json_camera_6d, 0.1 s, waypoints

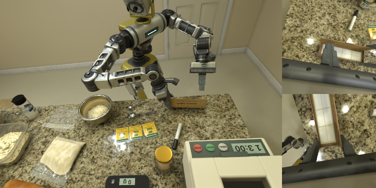R 144 40 866, 45 66 61, -7 70 -71, 53. L 292 -28 796, -1 100 6, -99 -2 14, 0. Camera 686, -12 -71 -69
{"right": {"position": [0.144, 0.040, 0.866], "rotation": [0.890, -0.273, -0.364, -0.074, 0.703, -0.707], "gripper": 0.053}, "left": {"position": [0.292, -0.028, 0.796], "rotation": [-0.140, 0.053, -0.989, -0.990, -0.022, 0.139], "gripper": 0.000}}

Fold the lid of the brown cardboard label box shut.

{"right": {"position": [0.159, 0.045, 0.881], "rotation": [0.890, -0.281, -0.360, -0.068, 0.698, -0.713], "gripper": 0.051}, "left": {"position": [0.290, 0.001, 0.790], "rotation": [-0.140, 0.057, -0.989, -0.990, -0.011, 0.139], "gripper": 0.000}}
